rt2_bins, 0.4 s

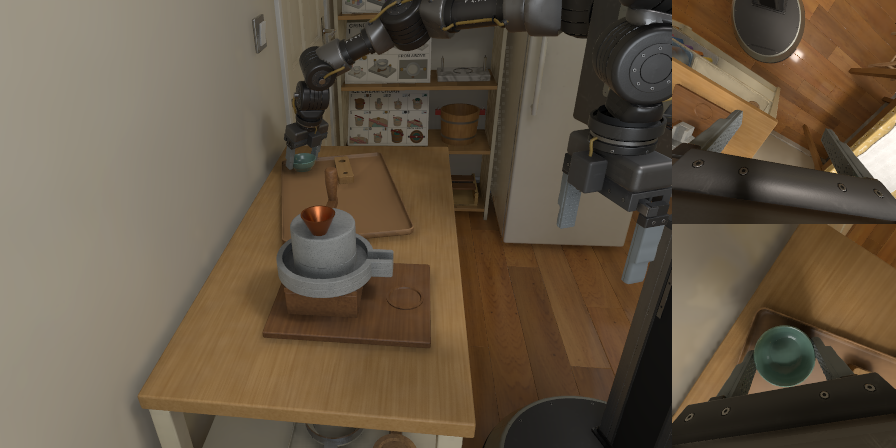R 568 -699 33, 16 -31 -94, -89 -45 0, 74. L 350 199 267, 0 0 -100, 0 100 0, 110. Camera 741 632 605, -16 -85 -51, -97 22 -5

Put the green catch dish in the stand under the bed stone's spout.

0 116 180 140 128 128 140 116 128 128 128 128 128 128 0
